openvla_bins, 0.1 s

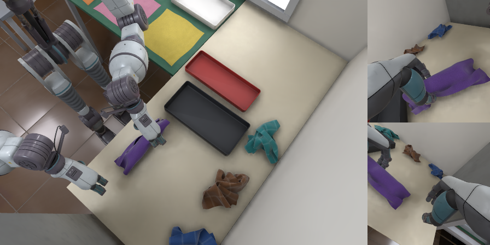R -322 204 921, -1 34 94, 83 53 -18, 39, tips 21 28 153, 30 88 155, 6 88 155. L -135 60 1026, -1 35 94, -72 -65 24, 45, tips 21 -20 154, 30 -86 155, 6 -85 154. Base. Camera 1047, 0 -34 -94

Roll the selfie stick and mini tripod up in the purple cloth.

128 128 128 128 128 128 83 128 128 128 128 128 128 128 128 128 128 129 130 128 128 128 66 128 128 128 128 128 128 128 128 128 128 128 128
